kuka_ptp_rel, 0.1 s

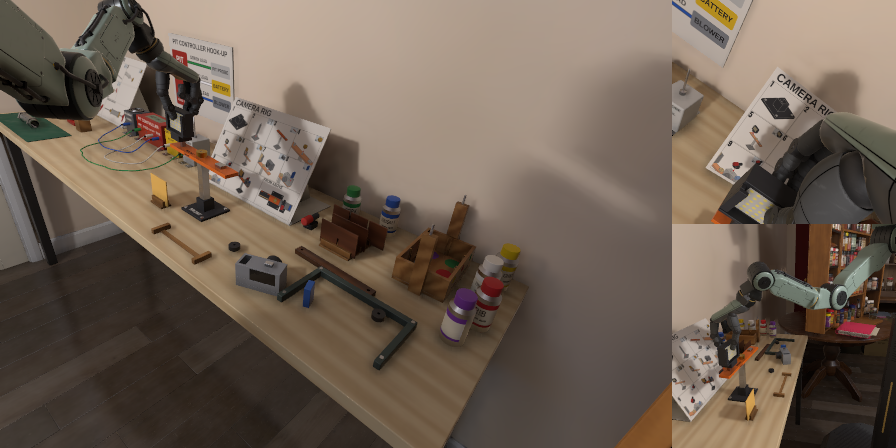R joints -90 51 61 -28 -87 46, 160 761 1065, 0 -1 -100, 77 63 0, 19, tips 20 37 149, 31 74 150, 9 74 150, -13 51 68. Torso joints 719. Base. Camera 405 -323 1354, 18 85 -50, 98 -15 11

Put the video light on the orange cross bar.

PTP_REL {A1 0.02, A2 -0.09, A3 -0.26, A4 0.01, A5 0.31, A6 0.15}
GRIP(4.1)
